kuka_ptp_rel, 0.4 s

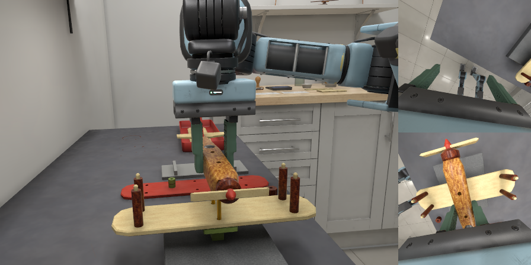R joints 131 34 -86 96 -83 98 -13, 534 -155 139, 0 0 -100, 97 -24 0, 34. L joints 145 42 -90 112 -68 97 -108, 444 169 203, 0 0 -100, 0 -100 0, 110. Torso joints 324. Base. Camera 713 254 288, -35 -91 -22, -93 36 -3

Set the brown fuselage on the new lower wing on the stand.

R: PTP_REL {A1 -3.30, A2 0.55, A3 -1.42, A4 1.40, A5 -3.02, A6 -2.99, A7 0.40}
R: GRIP(27.8)
L: PTP_REL {A1 0.01, A2 0.04, A3 0.01, A4 0.06, A5 0.01, A6 0.00, A7 0.02}
